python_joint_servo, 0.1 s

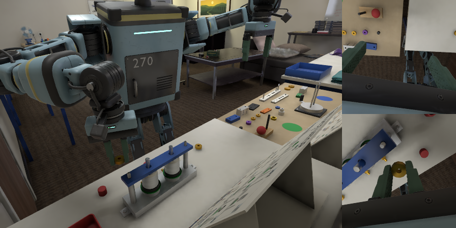R joints 90 52 -82 97 84 -90 -120, 481 -302 140, 0 0 -100, -27 -96 0, 24. L joints 125 60 -96 113 107 -99 54, 394 298 313, 0 0 -100, 0 -100 0, 110. Torso joints 504. Base. Camera 900 -379 462, -78 44 -45, 51 86 -4
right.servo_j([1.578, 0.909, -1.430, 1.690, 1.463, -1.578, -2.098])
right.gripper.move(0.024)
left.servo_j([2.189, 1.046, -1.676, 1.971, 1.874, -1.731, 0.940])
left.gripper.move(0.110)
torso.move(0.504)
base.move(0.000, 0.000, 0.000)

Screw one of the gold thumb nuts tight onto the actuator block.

right.servo_j([1.600, 0.850, -1.423, 1.593, 1.470, -1.600, -2.358])
right.gripper.move(0.000)
